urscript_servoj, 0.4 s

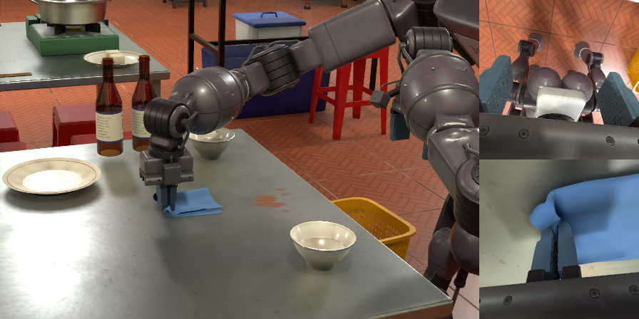R joints 100 44 -47 62 -120 88 -53, 882 -181 634, 0 -1 -100, -100 4 0, 4. L joints 98 46 -51 144 78 -115 111, 490 64 801, 0 0 -100, 0 -100 0, 94. Torso joints 27. Camera 1310 1191 1273, -36 -86 -36, -93 38 3
servoj([1.7427, 0.7624, -0.8250, 1.0901, -2.0917, 1.5342, -0.9190]) # right
rq_move(244) # right
servoj([1.7147, 0.8055, -0.8870, 2.5098, 1.3674, -2.0092, 1.9392]) # left
rq_move(0) # left
set_torso([0.027])

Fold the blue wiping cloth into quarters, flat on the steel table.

servoj([1.7312, 0.7756, -0.8254, 1.1251, -2.0911, 1.5425, -0.8998]) # right
rq_move(255) # right
servoj([1.7179, 0.8047, -0.8855, 2.5100, 1.3699, -2.0113, 1.9412]) # left
